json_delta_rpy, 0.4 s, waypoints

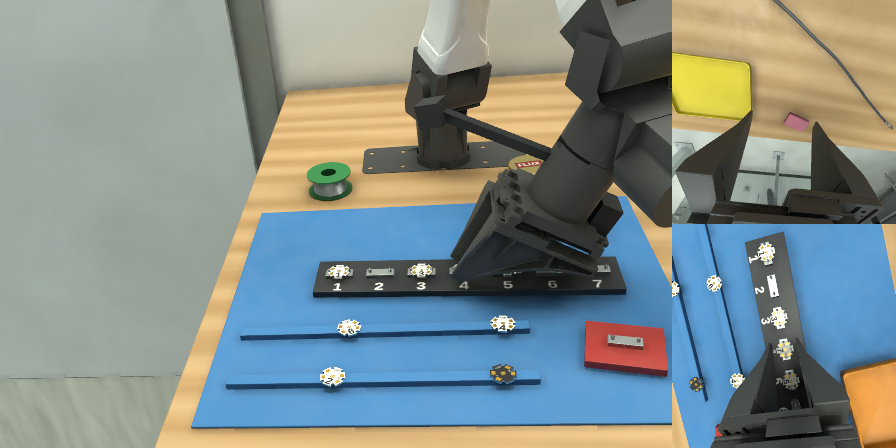R 323 -292 847, -2 -47 -88, -100 4 0, 29. L 398 297 948, 3 -1 -100, 8 100 -1, 75. Camera 885 -318 1240, -84 -13 -52, -9 99 -11

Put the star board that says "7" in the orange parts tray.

{"right": {"rotation": {"roll": 0.0, "pitch": 0.1, "yaw": 0.1}, "grip": 0.23}, "left": {"position": {"x": 0.0, "y": -0.1, "z": 0.0}}}
